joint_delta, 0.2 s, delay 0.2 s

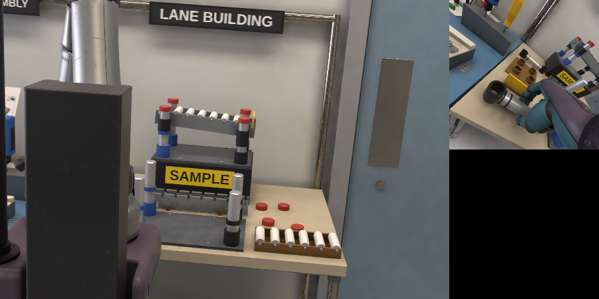R joints -22 20 14 145 -125 38 158, 375 129 898, 14 -1 -99, 99 -6 14, 23, tips 15 27 124, 24 65 126, 7 65 125, -10 40 61, -21 40 55. Torso joints 681. Camera -931 -210 1408, 97 -1 -23, 1 -100 7

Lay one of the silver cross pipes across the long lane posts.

R487297478439963447067486t501510498i499494498m500496499r500501496l500501497
